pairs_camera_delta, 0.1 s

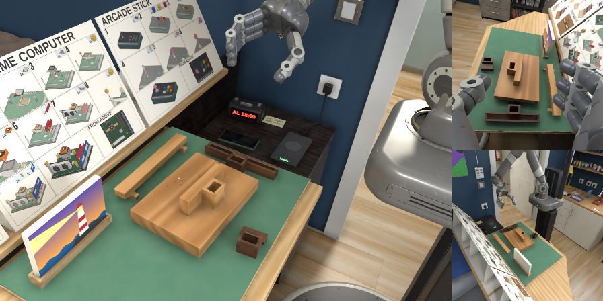R 63 -198 933, -53 80 -29, -85 -47 25, 98, tips 0 -67 176, 30 54 178, 0 54 178, -30 54 178. Base. Camera 709, 8 -79 -61

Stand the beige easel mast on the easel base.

position x=-28 y=+19 z=+10 rotation rx=+3.9 ry=+4.3 rz=-5.8 grip=-19 thumb thumb_x=+0 thumb_y=+10 thumb_z=+0 index index_x=+0 index_y=-12 index_z=+0 middle middle_x=+0 middle_y=-12 middle_z=+0 ring ring_x=+0 ring_y=-12 ring_z=+0
